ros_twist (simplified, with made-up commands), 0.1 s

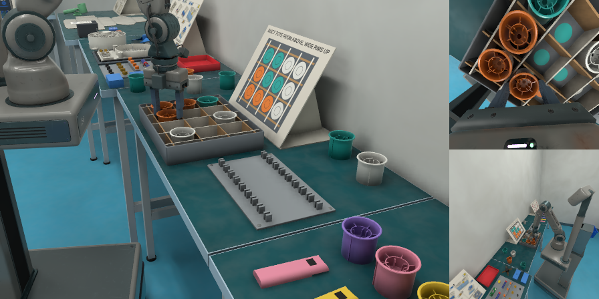R 382 15 823, 0 0 -100, 87 -50 0, 61. Base. Camera 423 -1113 1236, 9 90 -43, 99 -10 -1

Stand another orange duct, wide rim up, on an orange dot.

twist: {linear: {x: 0.000, y: 0.000, z: 0.000}, angular: {x: 0.00, y: 0.00, z: 0.00}}
gripper: {position: 0.076}
cmd_vel: {linear: {x: 0.000, y: 0.000}, angular: {z: 0.00}}
